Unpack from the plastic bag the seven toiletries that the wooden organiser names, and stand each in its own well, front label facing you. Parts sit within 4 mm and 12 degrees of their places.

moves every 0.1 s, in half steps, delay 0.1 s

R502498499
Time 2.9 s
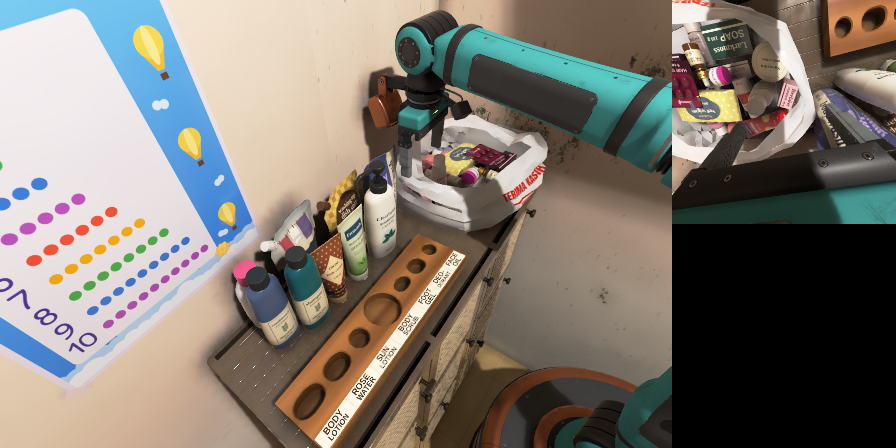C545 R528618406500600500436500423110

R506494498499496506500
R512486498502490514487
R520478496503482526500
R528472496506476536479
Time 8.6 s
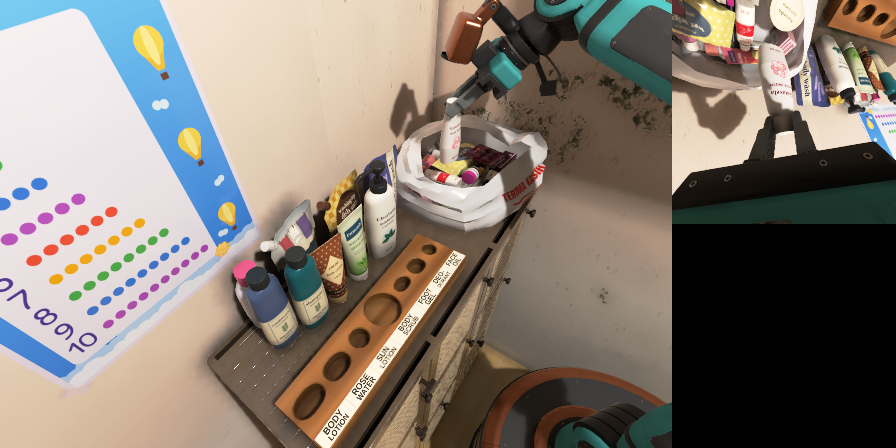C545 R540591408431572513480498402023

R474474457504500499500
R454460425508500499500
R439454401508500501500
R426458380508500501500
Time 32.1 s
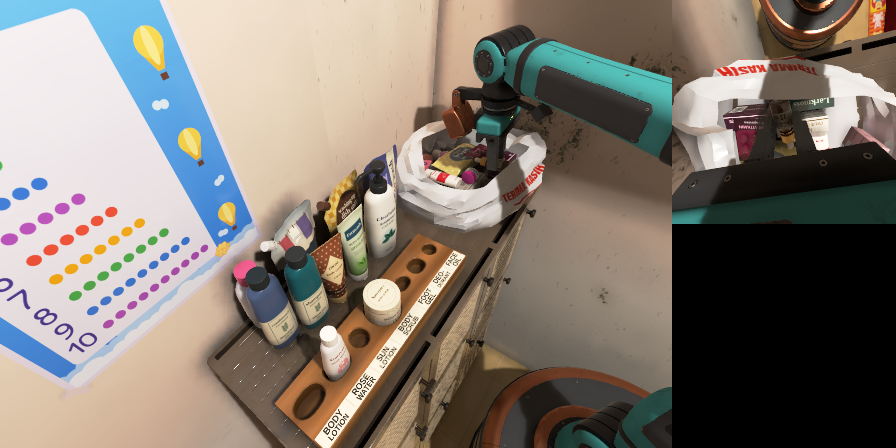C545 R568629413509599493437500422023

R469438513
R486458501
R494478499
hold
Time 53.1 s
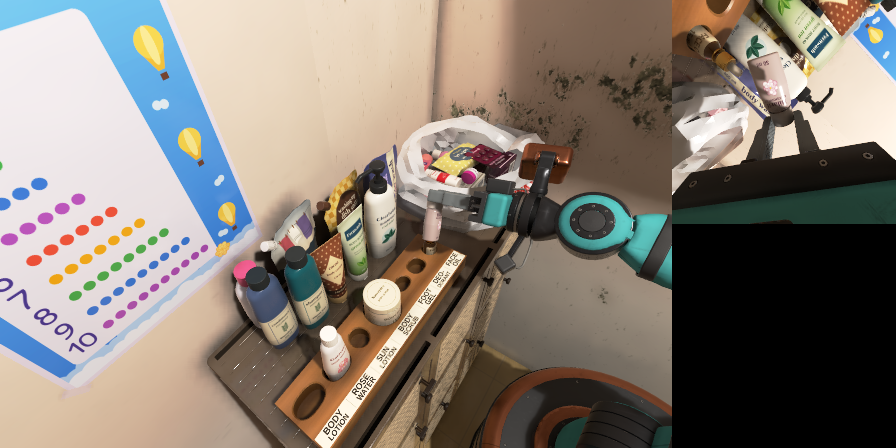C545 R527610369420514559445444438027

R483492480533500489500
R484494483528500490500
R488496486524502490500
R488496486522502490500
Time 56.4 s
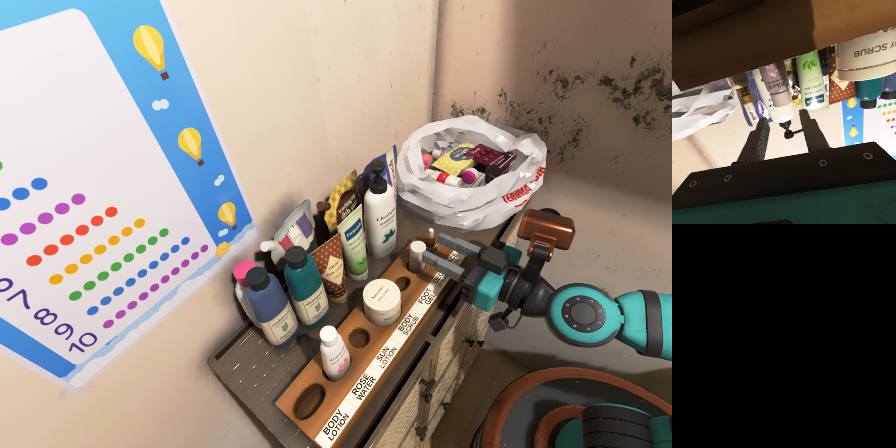C545 R525625353424501565435495424042

R508478534480496505500
R503490526481494504500
R501496522481494503500
R499496519484494504500
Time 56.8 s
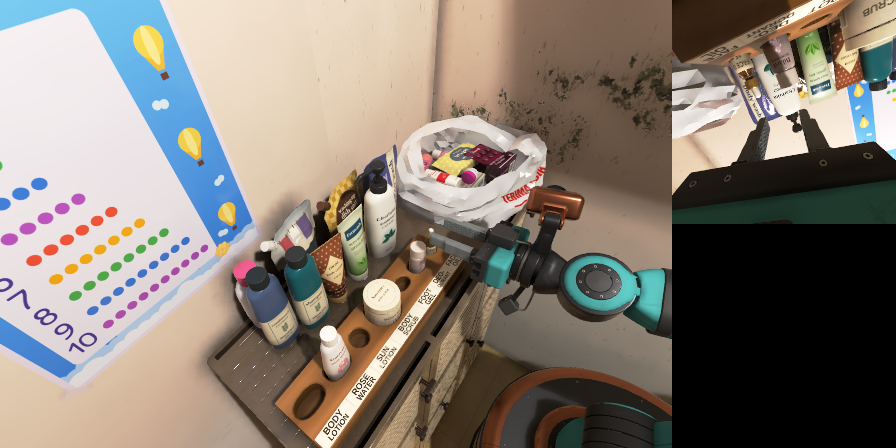C545 R527620358422506562438485423042

R499498521483496502494
R503500528477496498500
R505498538470496497500
R505498542465496497500
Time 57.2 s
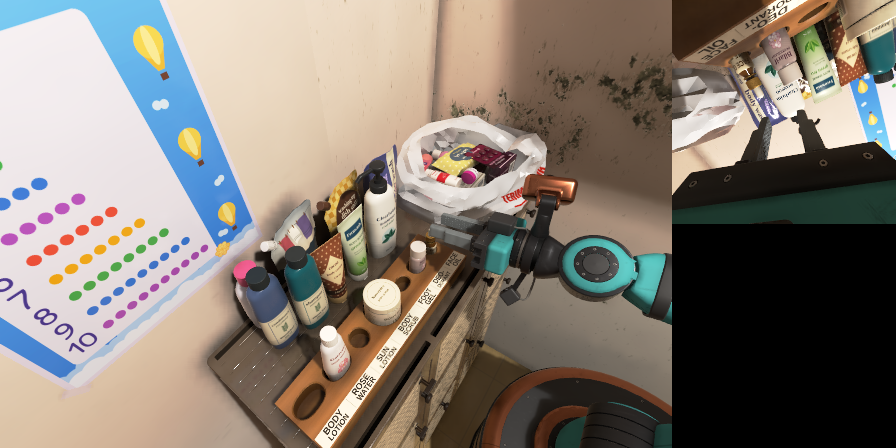C545 R527620361420512559440475424036

R504498551455498495495
R507496567442500489500
R512494582431504482495
R515496591425510477500
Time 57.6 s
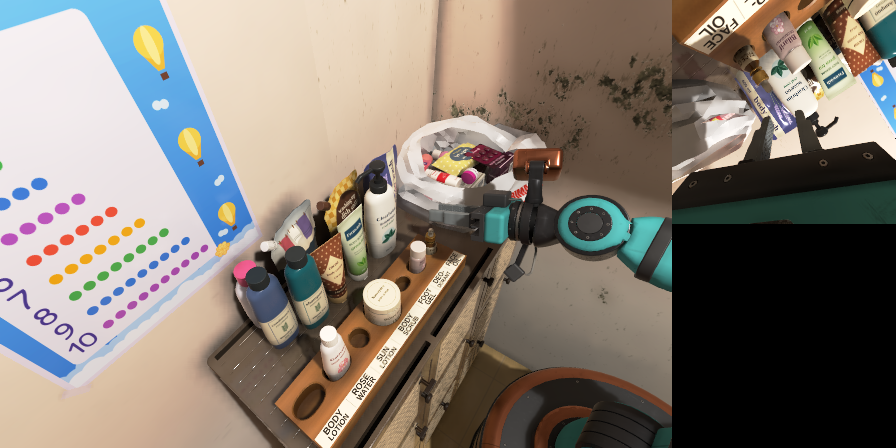C545 R528619369419528551441458431031

R517496592424514472496
R519496589426518468500
R519494582428522466496
R519494574430526462500
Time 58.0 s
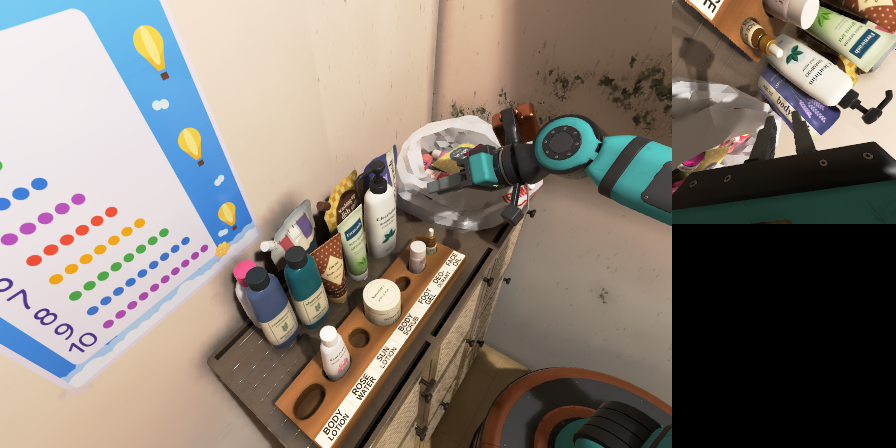C545 R530618385428560536430442458022

R518494564435528460496
R519494557437530456500
R517494549442532453500
R516494543445536449500
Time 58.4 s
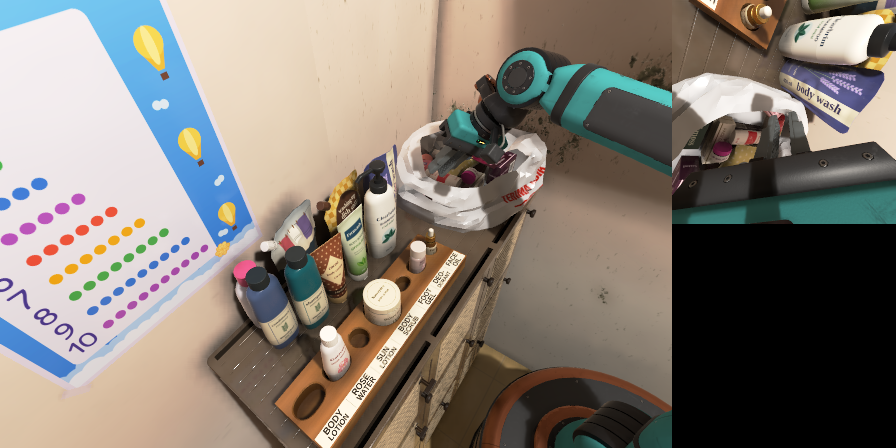C545 R534618397449584517414450493014

R516494542451538446500
R517496542455540444500
R514512541463536452500
R511542536473526463500
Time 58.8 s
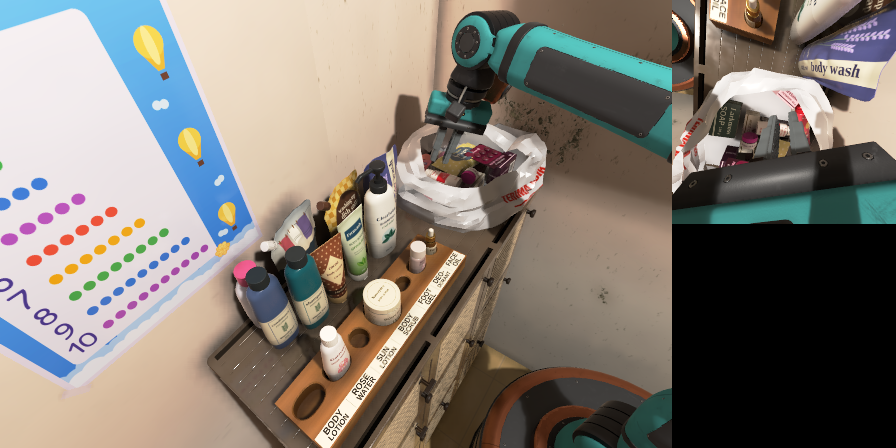C545 R537617405479598497405480525014

R504572526485514479500
R495588519
R483580516499500496512
R471554521
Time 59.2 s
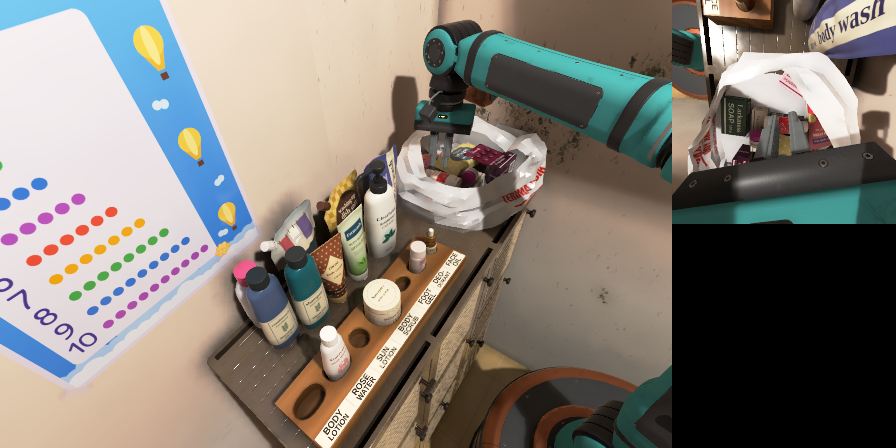C545 R538627411494599486407500538014

R463530526500500500518
R459512531
R459506531500500500508
R464502528
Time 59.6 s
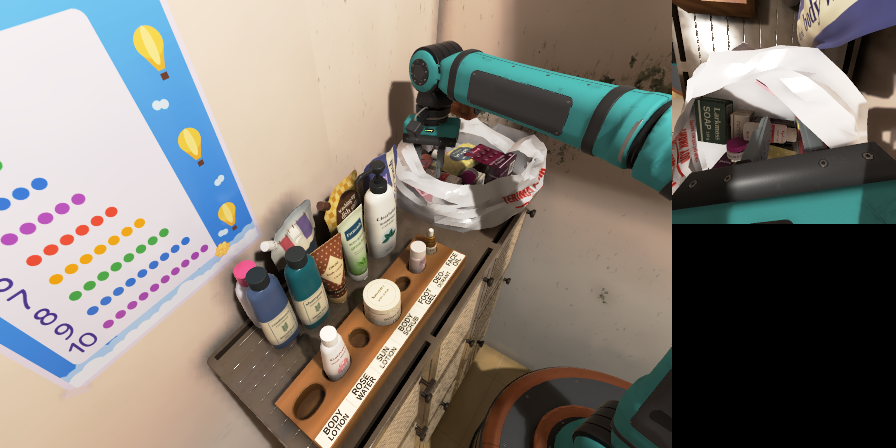C545 R532635415495599486407500538036

R470502522
R484500511
hold
hold
